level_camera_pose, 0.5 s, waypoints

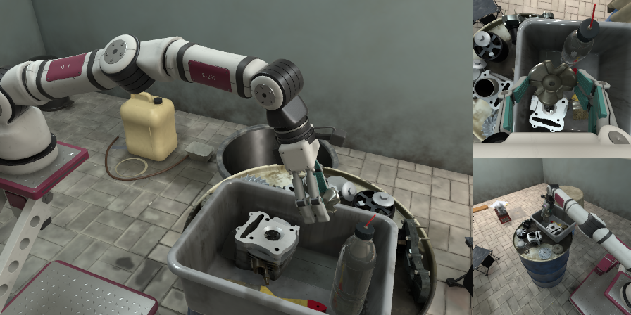R 160 536 592, 37 91 -16, -30 -5 -95, 82. Camera 1612, 0 59 81, 100 0 0
R540634398537591484470495405082

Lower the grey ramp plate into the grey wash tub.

R542663394531592476468486406073
